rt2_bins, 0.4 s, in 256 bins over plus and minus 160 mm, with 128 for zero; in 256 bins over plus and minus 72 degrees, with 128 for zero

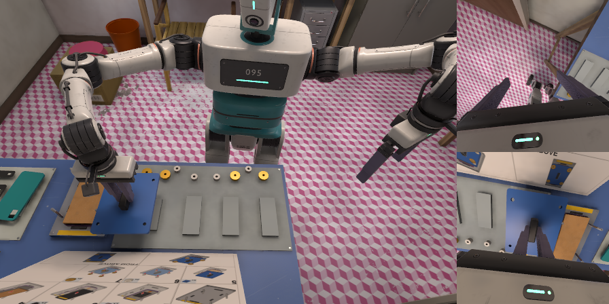R 512 -325 107, 0 0 -100, 11 -99 0, 19. L 399 354 216, 0 0 -100, 58 -82 0, 128. Base. Camera 797 -23 743, -60 -4 -80, -10 99 3

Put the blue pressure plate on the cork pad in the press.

0 118 73 139 128 128 127 228 128 128 128 128 128 128 0 128 128 128
